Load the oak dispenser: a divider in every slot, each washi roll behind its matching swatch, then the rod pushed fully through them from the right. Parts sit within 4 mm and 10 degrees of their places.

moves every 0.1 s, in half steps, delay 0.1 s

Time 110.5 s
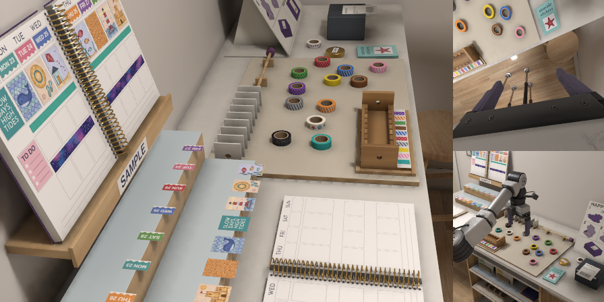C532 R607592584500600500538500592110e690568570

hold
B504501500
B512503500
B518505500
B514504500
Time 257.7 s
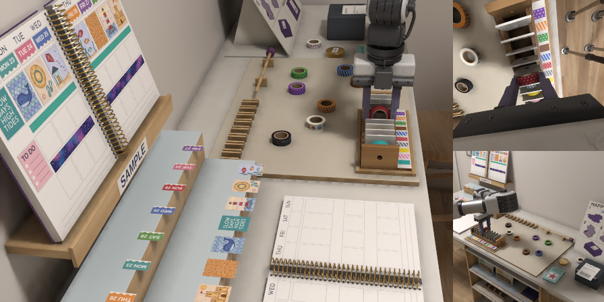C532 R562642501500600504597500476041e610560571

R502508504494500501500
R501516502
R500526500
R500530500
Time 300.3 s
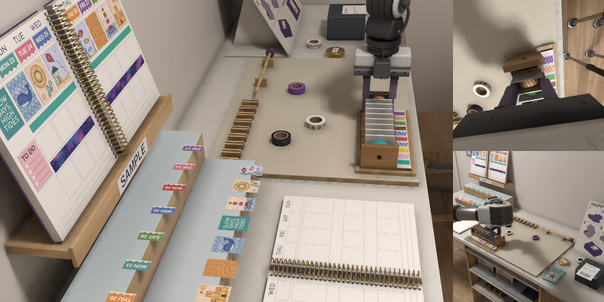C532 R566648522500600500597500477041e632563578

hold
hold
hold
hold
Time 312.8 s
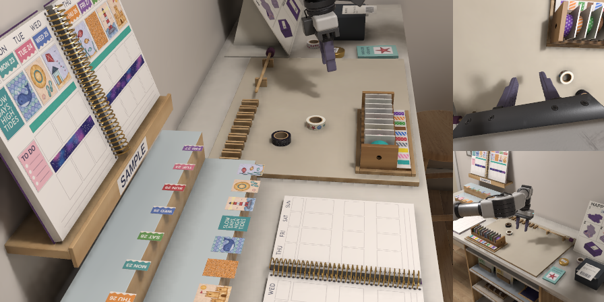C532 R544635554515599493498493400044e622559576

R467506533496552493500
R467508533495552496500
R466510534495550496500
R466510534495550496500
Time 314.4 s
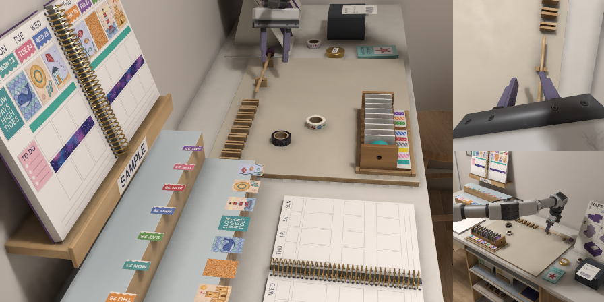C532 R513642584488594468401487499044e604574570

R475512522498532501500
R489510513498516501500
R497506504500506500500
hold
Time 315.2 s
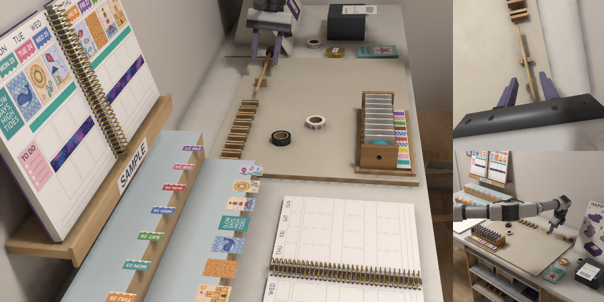C532 R508644589480593470404487524044e601576568

hold
R499508498500500500478
R497518499
R496530500501498502500
R496534500
R496530502
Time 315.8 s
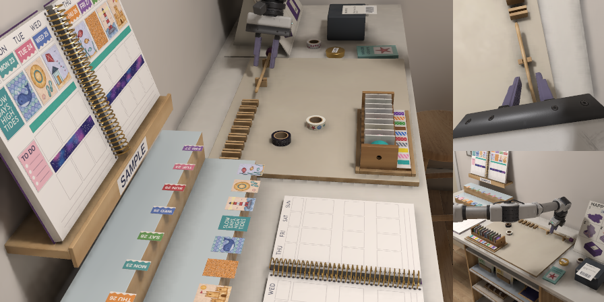C532 R508648589479593470404486523024e600578568

R496522502
R498512501
hold
hold
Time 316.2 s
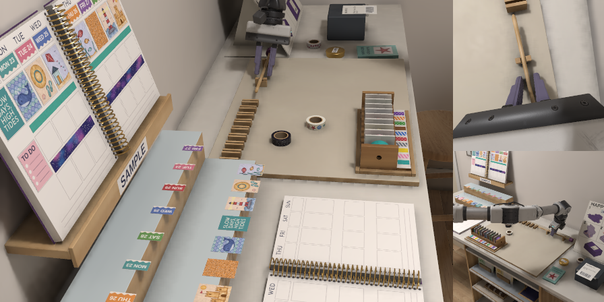C532 R507653589479593470404486523022e599581566

R500500500500500500478
hold
hold
hold
hold
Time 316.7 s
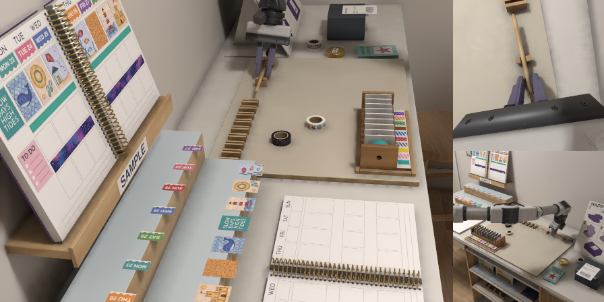C532 R507653589479593470404486523010e599581567

hold
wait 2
R500486500
R504472498
R527464491499500498500
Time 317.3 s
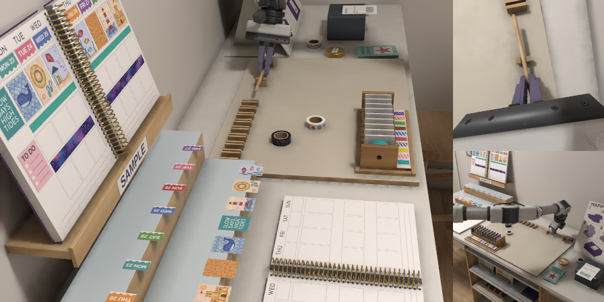C532 R507651589479593470404486523007e599581567

R556470478498500496500
R584482466497500495500
R600492458498500492500
R608498456497500490500
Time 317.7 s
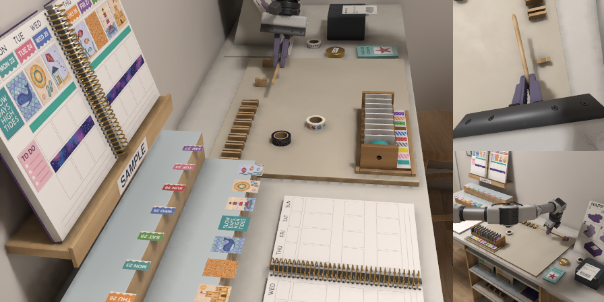C532 R520646584482594470403489523007e612574574

R608500456495500491500
R608500456495500491500
R606500457497500490500
R602500458498500492500
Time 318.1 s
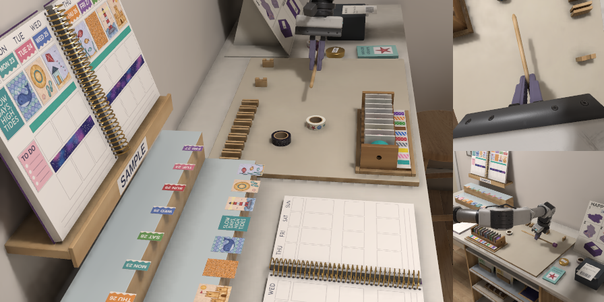C532 R542647575488594468403495524007e633567579

R593500463496500493500
R568500474
R537500485
R513500495
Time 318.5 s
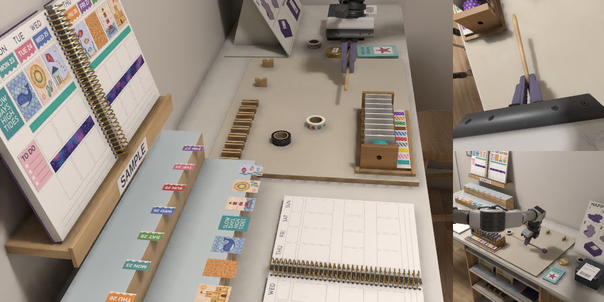C532 R559647568491594467403500524007e648562579

hold
hold
hold
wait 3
R524506494
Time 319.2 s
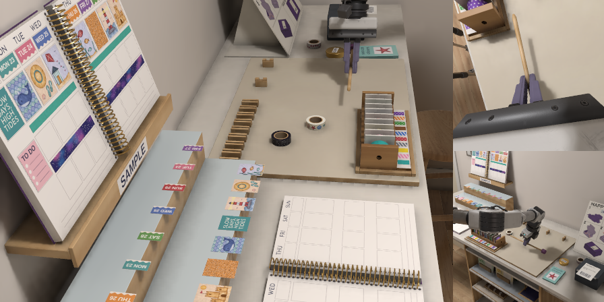C532 R560647568492594466403500524007e650561579

R551512490
R573516485502500499500e562498493
R576516481
R551512481499498498500
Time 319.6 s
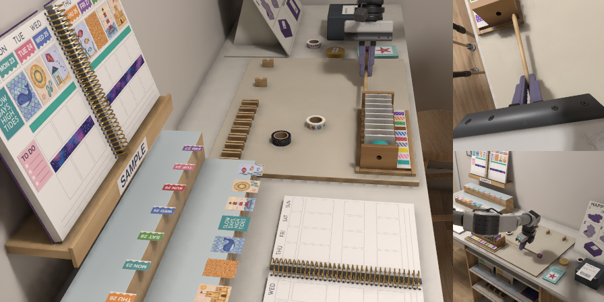C532 R571650565492594467403500524007e658561578

R523506484
R503502480
R497500477
R494500480
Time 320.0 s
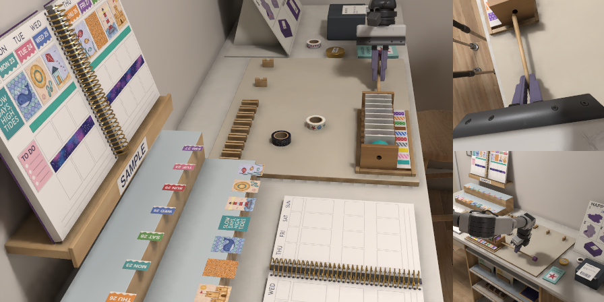C532 R576651561493594467403501523007e663560577

R496500484
hold
hold
R498500496
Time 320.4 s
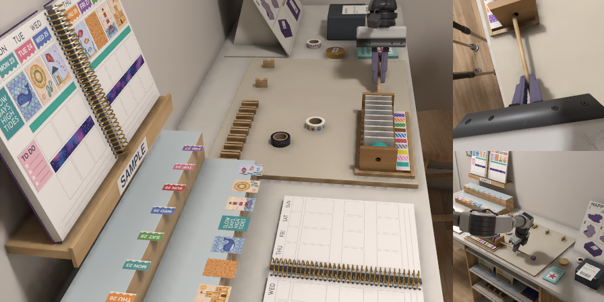C532 R576651559493594467403501523007e662559577

hold
hold
hold
hold
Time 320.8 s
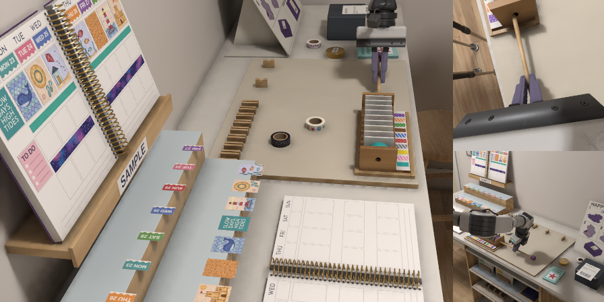C532 R576651559493594467403501523007e662559577

hold
hold
hold
hold
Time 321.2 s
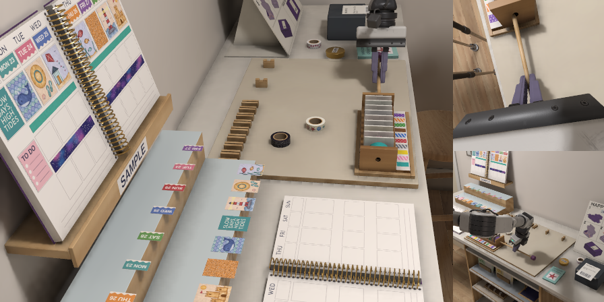C532 R576651559493594467403501523007e662559577

R497502499
R499502503
R498502505
R497502506
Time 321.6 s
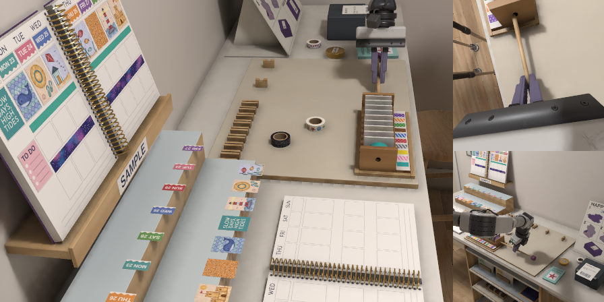C532 R575651559493594467403501523007e662560577

R494502501
R495502494
R496500493
R499500494
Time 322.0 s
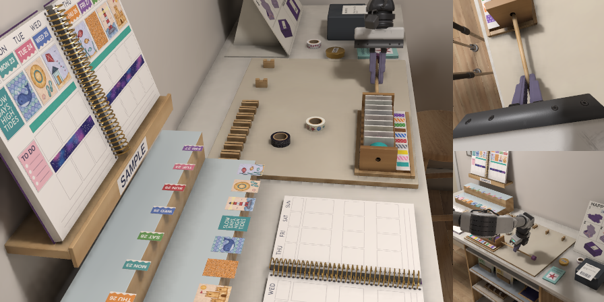C532 R574652559493594467403501523007e661560578

hold
hold
hold
hold
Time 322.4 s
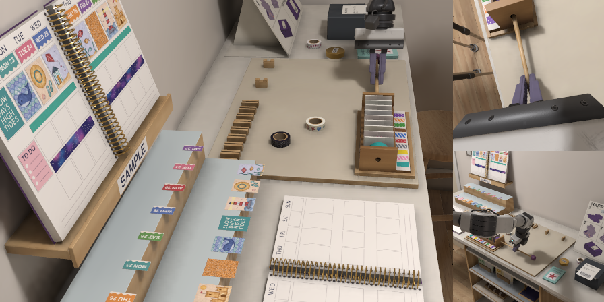C532 R574652559493594467403501523007e661560578

R498498496
R499498494
R499500489
R498500488
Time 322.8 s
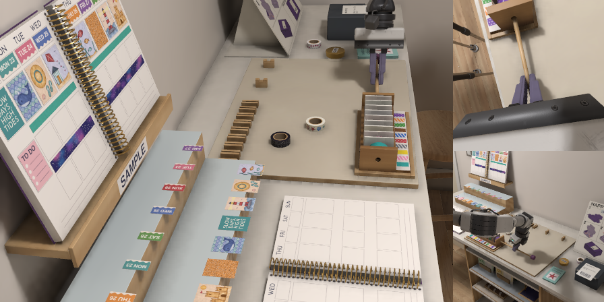C532 R574651558493594467403501523007e661560578

R496500488
R497500490
hold
hold
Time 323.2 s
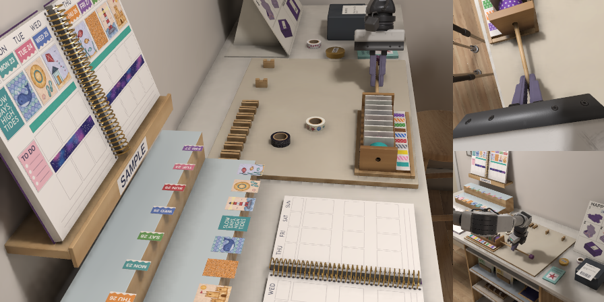C532 R574652555493594467403501523007e660559578

hold
R497498486
R493498470
R489500452
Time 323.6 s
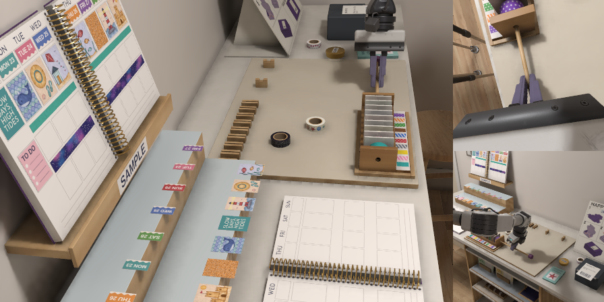C532 R573651553493594467403501523007e660559578

R485500440
R483500432
R483498432
R487498444
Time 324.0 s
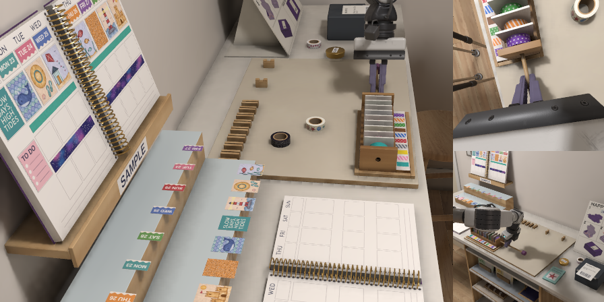C532 R570652541493594467403501523007e654557578

R491500460500500500519e480500501
R494500480e492504502
hold
hold
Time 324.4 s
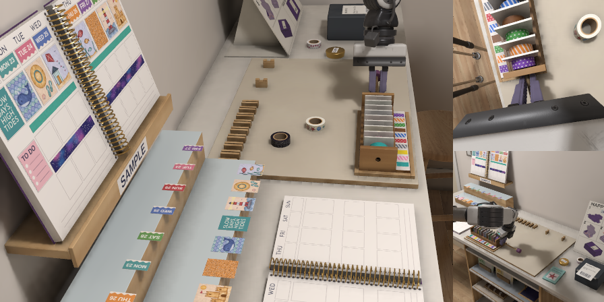C532 R568651534493594467403501523016e650557578

hold
hold
hold
hold
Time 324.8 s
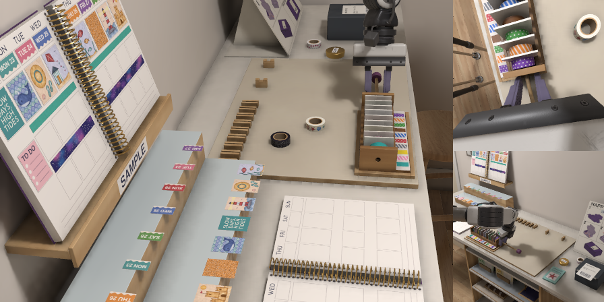C532 R568651534493594467403501523026e650557578

R506492524501500502500
R513482552
R522472586
R527468610498500501482
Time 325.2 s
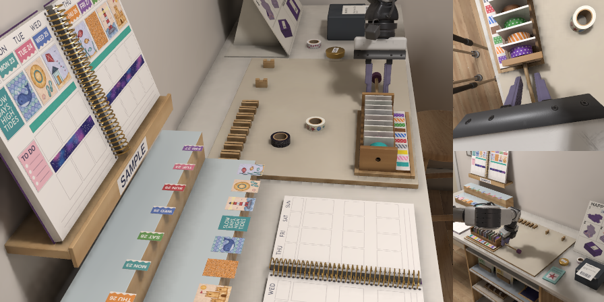C532 R570649541492594467403500523026e653556578

R529472622
R529486622e540516495
R526510608e522526500
R522532586e513530503
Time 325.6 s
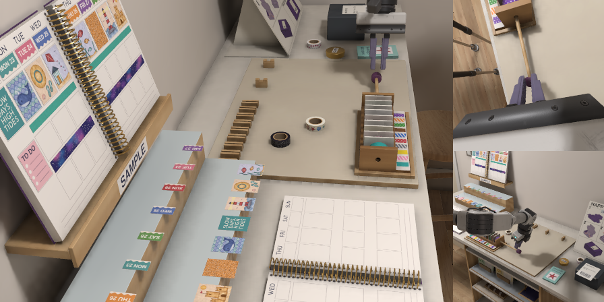C532 R576644566492594466403500523006e664557576

R510540542e500526504
R499532498e493514504
R491518464e492500502
R489504447e489494501
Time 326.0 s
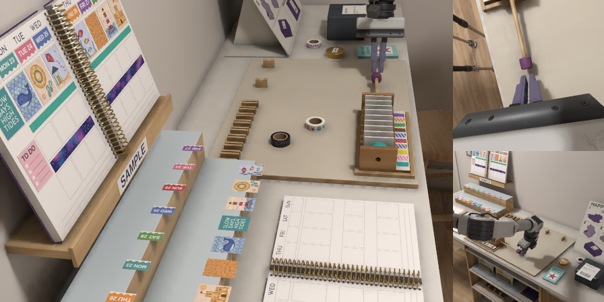C532 R578651572492594466403500523006e665562577

R483496432e489490501
R480494422
R480494418
R481496420
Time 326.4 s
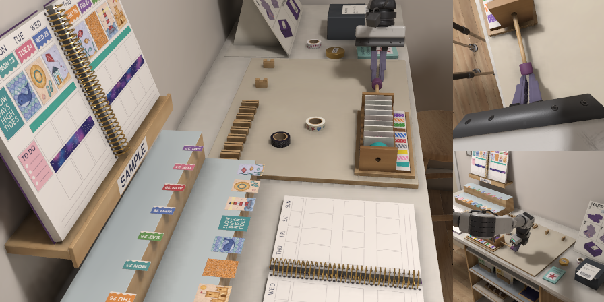C532 R574651558492594467403500523006e662560577

R481498424
R483498432
R490498449
R493500465
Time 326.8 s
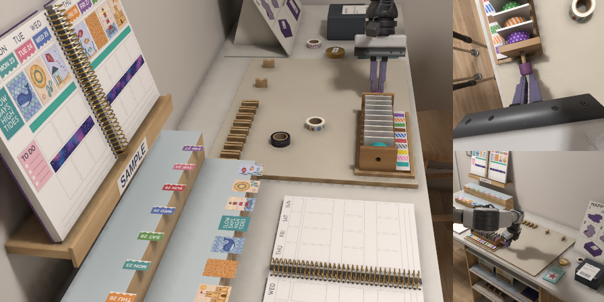C532 R571650543492594467403500523006e656557578

R495500478
R496500484
R498500492
R498500496
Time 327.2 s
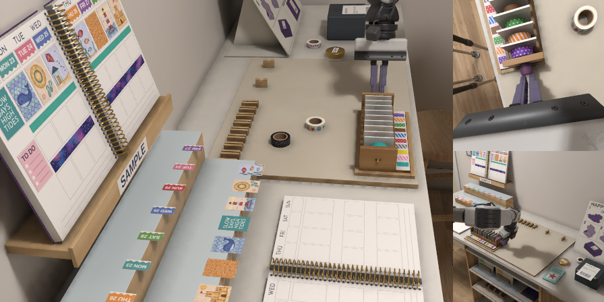C532 R570650539492594467403500523006e654556578

hold
hold
R501496506
R505490518500500500540
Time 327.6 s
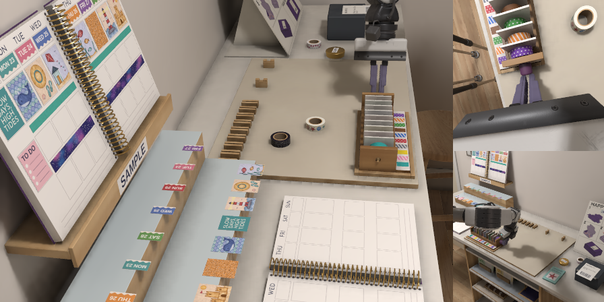C532 R570650539492594467403500523006e653556578

R508470528500502500540
R508446529500500500540e532482492
R507424526500500500540
R505416522500500500540
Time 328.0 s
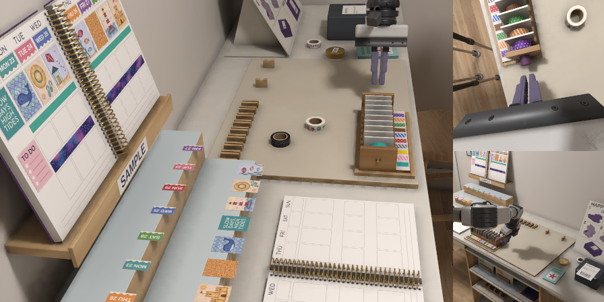C532 R571642544492594467403500523012e658554577

R504426516500500500540
R503446510500500500540
R503472505500500500534
hold
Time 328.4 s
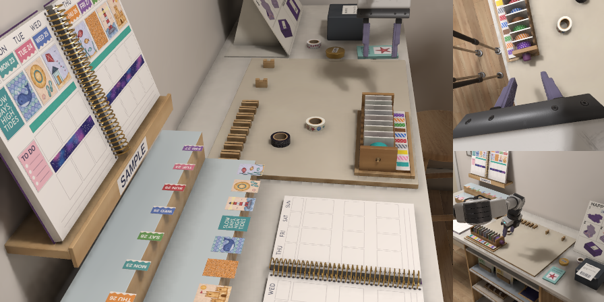C532 R572628546492594467403500524058e662547574

hold
R498500501
hold
hold
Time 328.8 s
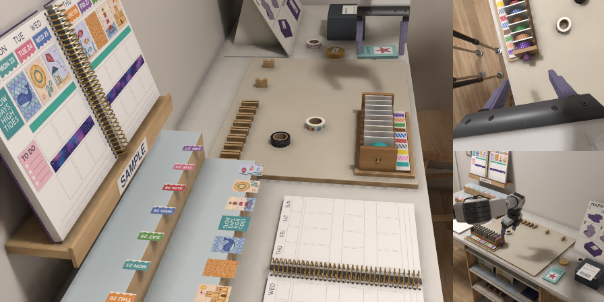C532 R572628547492594467403500524080e663546574

hold
hold
hold
hold
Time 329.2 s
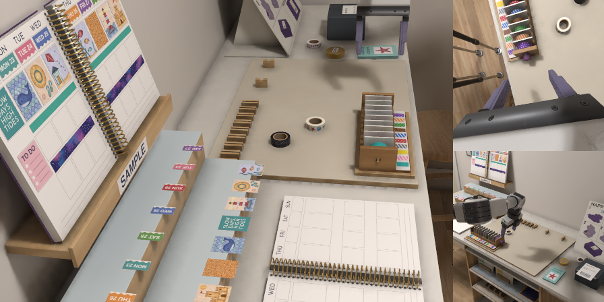C532 R572628547492594467403500524080e663546574

hold
hold
hold
hold
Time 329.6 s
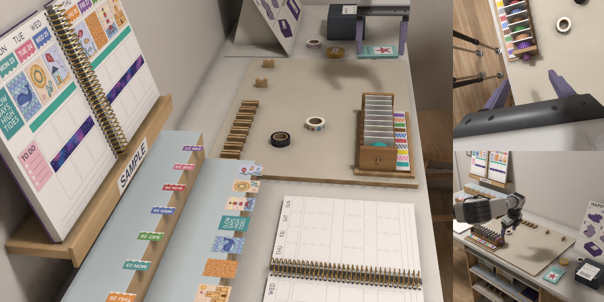C532 R572628547492594467403500524080e663546574

done
